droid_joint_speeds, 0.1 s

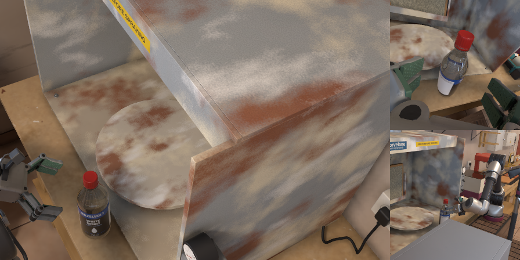R joints -99 30 109 -47 86 147, 418 400 197, 79 -35 -50, -40 -92 0, 112. Camera 270 -260 1283, 38 48 -79, 85 -52 9

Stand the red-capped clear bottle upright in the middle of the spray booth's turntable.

[0.12, 0.04, 0.14, -0.10, -0.18, 0.09, 0.00]
